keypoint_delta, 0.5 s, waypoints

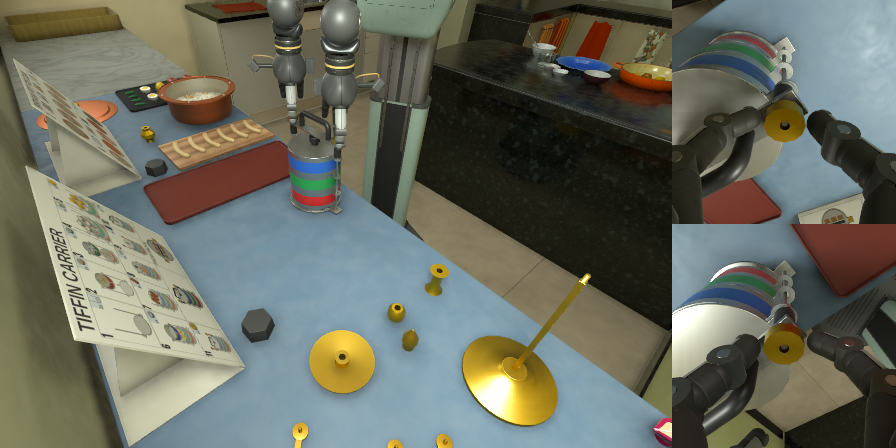R -103 375 840, 0 100 0, -10 0 99, 31, tips 0 -25 145, 23 102 130, 0 23 147, -23 100 131. L 12 376 721, 0 100 0, 10 0 -100, 30, tips 0 25 145, 23 -102 130, 0 -23 146, -23 -102 130. Base. Camera 1456, 1 67 75, 100 -2 0

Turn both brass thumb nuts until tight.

R499500500497501510506501491t500504500i500501499m500494500r500502498 L499500499496500511505500491t500494500i500501500m500504500r500501500 B500500500
